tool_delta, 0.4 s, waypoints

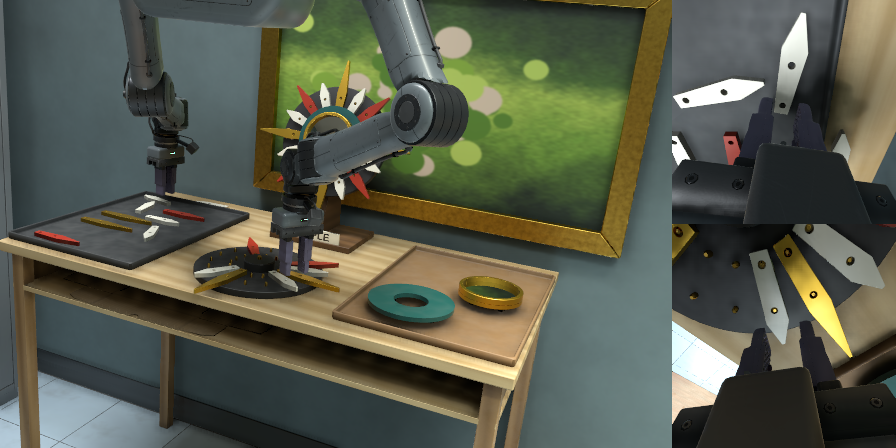R -42 498 1350, 0 100 0, 83 0 56, 31. L -432 509 1914, 0 100 0, 57 0 82, 24. Base. Camera 1358, 2 28 96, 100 -9 0

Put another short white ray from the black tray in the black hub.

R446554479500500523534 L542500489500500500509 B500500500
